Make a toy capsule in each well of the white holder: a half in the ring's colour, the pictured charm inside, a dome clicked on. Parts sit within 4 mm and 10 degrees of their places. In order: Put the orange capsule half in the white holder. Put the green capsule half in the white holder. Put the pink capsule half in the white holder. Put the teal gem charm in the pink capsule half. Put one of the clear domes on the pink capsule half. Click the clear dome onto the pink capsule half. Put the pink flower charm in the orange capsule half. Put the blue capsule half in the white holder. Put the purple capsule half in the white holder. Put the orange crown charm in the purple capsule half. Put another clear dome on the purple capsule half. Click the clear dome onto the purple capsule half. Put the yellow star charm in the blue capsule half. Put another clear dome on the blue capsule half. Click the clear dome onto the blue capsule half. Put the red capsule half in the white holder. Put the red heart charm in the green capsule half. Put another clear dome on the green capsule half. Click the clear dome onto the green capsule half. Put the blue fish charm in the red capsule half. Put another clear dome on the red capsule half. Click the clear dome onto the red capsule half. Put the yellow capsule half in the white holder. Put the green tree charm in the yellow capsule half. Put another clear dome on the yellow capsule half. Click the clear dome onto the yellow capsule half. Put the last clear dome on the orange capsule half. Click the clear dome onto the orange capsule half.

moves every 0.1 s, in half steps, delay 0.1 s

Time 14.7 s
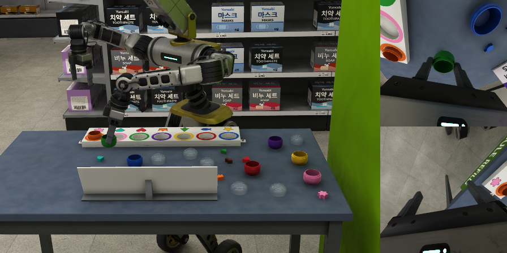C522 R375654760500600500571500430110e379611831 L421673650466594497509500400052e509612647

L551502591500512498500e533482498
L551502590500512498500e525488500
L551502590502510499500e520490501
L551504590502510500500e518492501
L547510584500512500500e508496500
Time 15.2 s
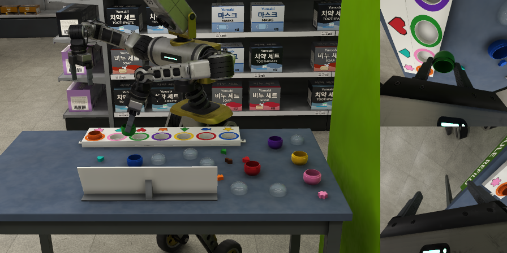C522 R375654760500600500571500430110e379611831 L435673675466594500498500400052e519608646

L533518558e500506498
L519526532502504499500e496508499
L509522515502504499500e496508499
L501512502
L500506500
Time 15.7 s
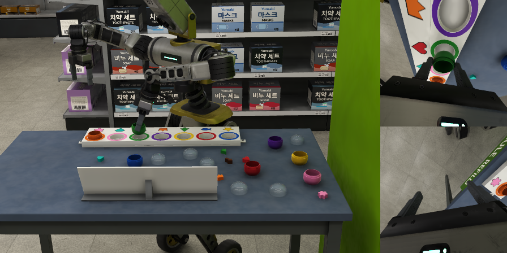C522 R375654760500600500571500430110e379611831 L442678686466594503492500400052e519609646

hold
L500500500
hold
L500502500
L500514500
L500528500
L500530500
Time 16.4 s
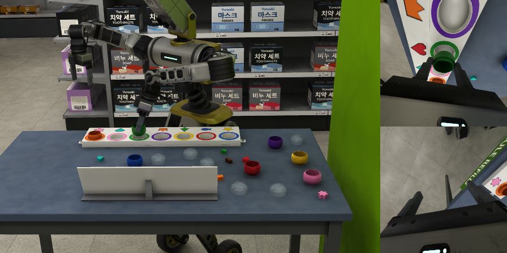C522 R375654760500600500571500430110e379611831 L442680686466594503492500400052e519611646

L500528500
L500518500
L500510500500500500515
hold
hold
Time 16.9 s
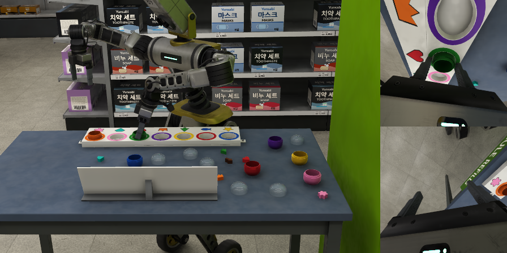C522 R375654760500600500571500430110e379611831 L442686686466594503492500400067e518614646

hold
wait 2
L500480500
L505462497
L534458480499500498500
L566464461500502494500e583480505
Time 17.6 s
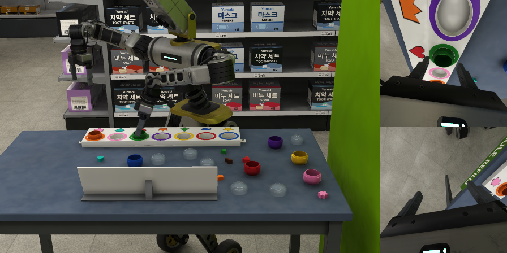C522 R375654760500600500571500430110e379611831 L443681685466594502492500400067e519612646

L585478451500502492500
L592492447499502489506
L594500446499502489500
L595502444501502490500
L597502444501502490500
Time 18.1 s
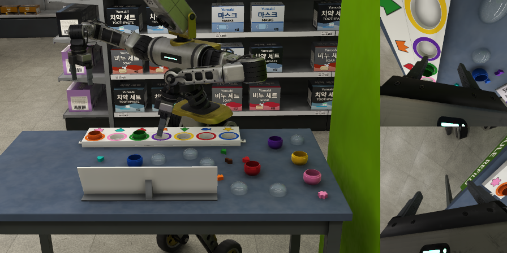C522 R375654760500600500571500430110e379611831 L467677671474596502491500400073e547613649

L597502444499502489500
L595502444499502489500
L595500442499502489500
L597500442498502491500
L597502444498502491500
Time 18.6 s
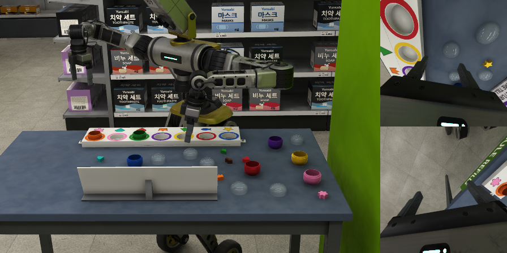C522 R375654760500600500571500430110e379611831 L493677656482598502488500401073e572623662

L595502444497502489500
L595500442497502487500e534530544
L597500442499502489500e529530540
L597502442499502489500e522524535
L597502442499502489500
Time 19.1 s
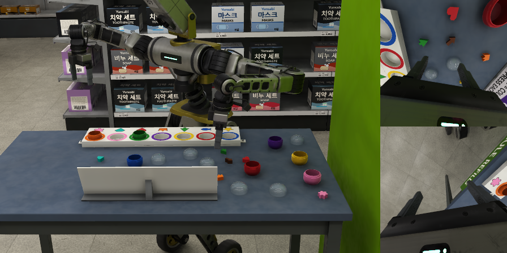C522 R375654760500600500571500430110e379611831 L519677640490599501486500401073e585631675

L595500442499502489500
L595500444499502489500
L597500442496502491500e504506509
L597500442498502493500e502508507
L595500442497502495500
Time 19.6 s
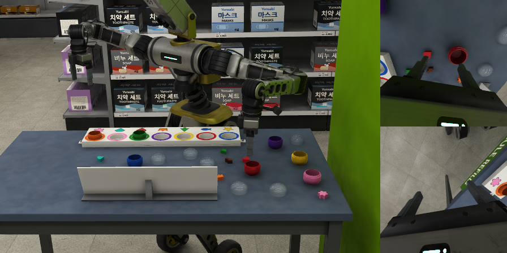C522 R375654760500600500571500430110e379611831 L545677625498600501484500401073e588634681

L595500444
L595500444499502496500
L595500442
L595500442e484492473
L597500444498502500500
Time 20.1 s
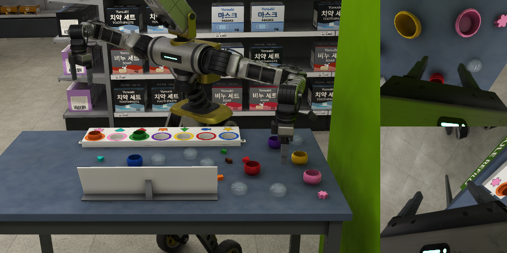C522 R375654760500600500571500430110e379611831 L571677610500600501482501402073e587632680

L592500447
L569510458499502498500
L543518470
L519516482
L504510493
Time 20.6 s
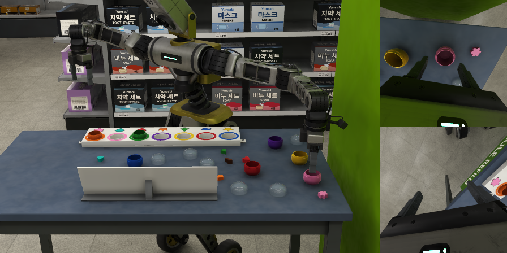C522 R375654760500600500571500430110e379611831 L589680599500600501481500402073e581628671

L496504499
hold
hold
L500500498
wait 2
L502514499
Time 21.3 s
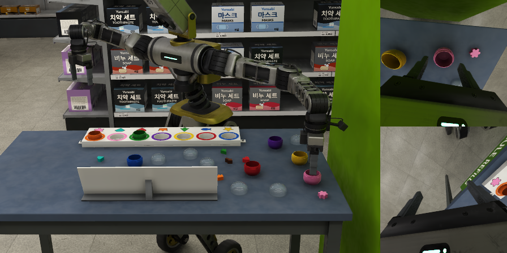C522 R375654760500600500571500430110e379611831 L589681598500600500481500402073e581628670

L503530497
L502532499
L502526500
L500516500
L498508500
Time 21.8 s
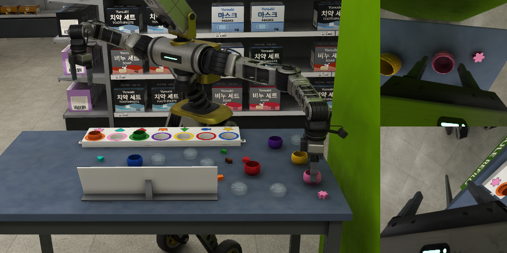C522 R375654760500600500571500430110e379611831 L590687598500600500481500402073e580627670

L500504500
hold
hold
L500500500500500500476
hold
